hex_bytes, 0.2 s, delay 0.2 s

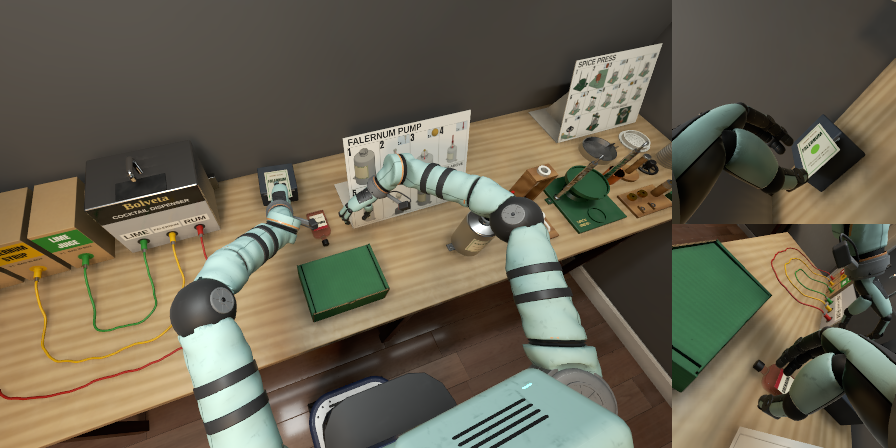R 93 781 481, 1 100 -1, -97 0 -25, 35, tips 13 16 104, 18 64 105, 4 63 105. L -117 754 524, -9 91 41, 20 42 -88, 29, tips 12 -19 105, 18 -60 106, 3 -60 106. Base. Camera 1797, 4 86 51, 100 -5 0

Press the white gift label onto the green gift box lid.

81A8037EC8008008008F080080080080080080080080080080180F7DD808802801A1E80080080080080080080080080088B7FF800
